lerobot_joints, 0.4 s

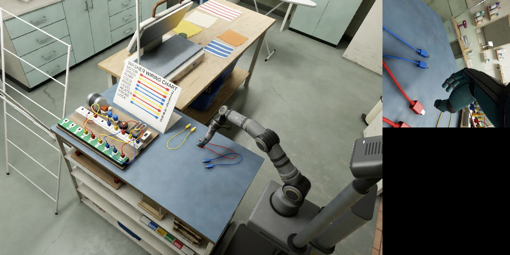R joints 6 49 -23 67 -117 -81 35, 586 -49 976, 36 9 -93, -12 99 5, 30, tips 13 18 104, 18 61 105, 3 61 105. Torso joints 574. Base. Camera 223 885 2156, 30 -61 -73, -83 -54 12
{"j1.pos": 6.2, "j2.pos": 49.3, "j3.pos": -22.6, "j4.pos": 67.1, "j5.pos": -117.1, "j6.pos": -81.0, "j7.pos": 34.9, "grip.pos": 38, "thumb_x.pos": 12.8, "thumb_y.pos": 18.2, "thumb_z.pos": 104.3, "index_x.pos": 17.5, "index_y.pos": 61.1, "index_z.pos": 105.3, "middle_x.pos": 3.0, "middle_y.pos": 61.0, "middle_z.pos": 105.2, "t1.pos": 573.8, "forward.pos": 0.0, "left.pos": 0.0, "turn_left.pos": 0.0}

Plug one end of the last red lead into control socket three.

{"j1.pos": 5.6, "j2.pos": 51.6, "j3.pos": -23.5, "j4.pos": 62.9, "j5.pos": -120.3, "j6.pos": -83.0, "j7.pos": 34.6, "grip.pos": 38, "thumb_x.pos": 12.7, "thumb_y.pos": 17.4, "thumb_z.pos": 104.4, "index_x.pos": 17.5, "index_y.pos": 61.9, "index_z.pos": 105.4, "middle_x.pos": 3.0, "middle_y.pos": 61.0, "middle_z.pos": 105.2, "t1.pos": 573.8, "forward.pos": 0.1, "left.pos": -0.1, "turn_left.pos": 0.0}
